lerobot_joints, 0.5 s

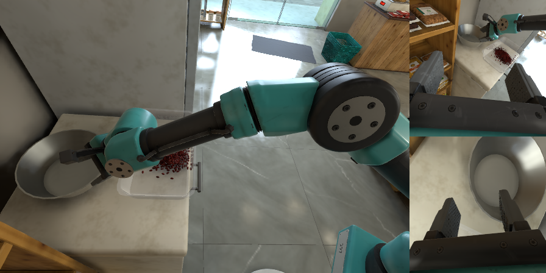R joints -24 62 68 -10 18 125, 830 107 164, 51 45 -74, 86 -24 45, 60. L joints 31 -10 137 105 46 39, 411 327 383, 93 -32 -16, -31 -95 8, 94. Camera 473 215 656, 29 -59 -76, -84 -54 10
{"right_j1.pos": -23.9, "right_j2.pos": 62.5, "right_j3.pos": 68.0, "right_j4.pos": -10.3, "right_j5.pos": 17.7, "right_j6.pos": 124.5, "right_grip.pos": 63, "left_j1.pos": 30.9, "left_j2.pos": -9.9, "left_j3.pos": 136.6, "left_j4.pos": 105.3, "left_j5.pos": 45.9, "left_j6.pos": 38.5, "left_grip.pos": 100}

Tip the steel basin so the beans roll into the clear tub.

{"right_j1.pos": -25.3, "right_j2.pos": 55.2, "right_j3.pos": 70.9, "right_j4.pos": -10.2, "right_j5.pos": 22.2, "right_j6.pos": 125.3, "right_grip.pos": 63, "left_j1.pos": 30.9, "left_j2.pos": -10.0, "left_j3.pos": 136.6, "left_j4.pos": 105.4, "left_j5.pos": 45.8, "left_j6.pos": 38.5, "left_grip.pos": 100}
